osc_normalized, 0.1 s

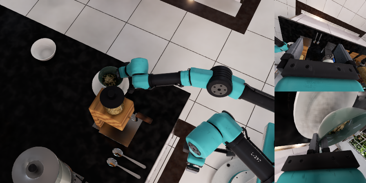R 955 -211 66, 59 -1 -81, 64 61 46, 9. L 493 195 490, 0 0 -100, 0 100 0, 94. Camera 554 505 1648, 16 -38 -91, -95 -32 -4

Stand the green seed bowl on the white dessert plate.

[0.000, 0.000, -0.002, 0.001, -0.005, -0.001, 0.98, 0.000, 0.000, 0.000, 0.000, 0.000, 0.000, -1.00]
